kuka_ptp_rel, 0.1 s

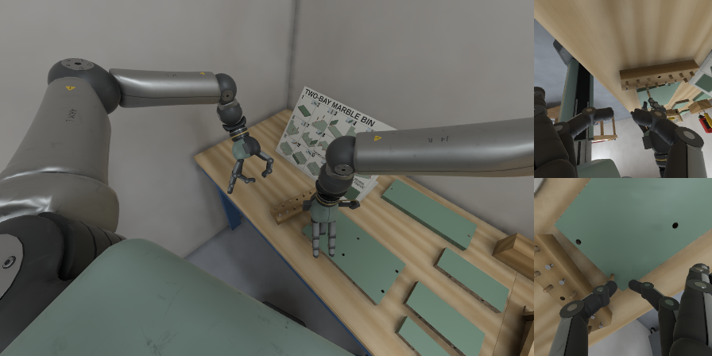R joints 106 4 -119 103 -60 9 -22, 446 17 64, -1 0 -100, -87 -50 1, 16, tips 0 -18 145, 23 96 135, 0 16 147, -23 96 135. L joints 101 53 -115 90 -65 46 -97, 487 236 127, -31 -57 -76, 72 -66 21, 24, tips 0 22 129, 23 -102 129, 0 -20 131, -23 -103 129. Torso joints 715. Base. Camera 125 35 637, 57 27 -77, 43 -90 0

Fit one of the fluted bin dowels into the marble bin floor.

R: PTP_REL {A1 -0.30, A2 -0.08, A3 -0.16, A4 -0.14, A5 0.12, A6 -0.25, A7 -0.06}
R: SET_index({index_x 0.0, index_y -1.8, index_z 1.9})
R: SET_ring({ring_x 0.0, ring_y -1.8, ring_z 1.9})
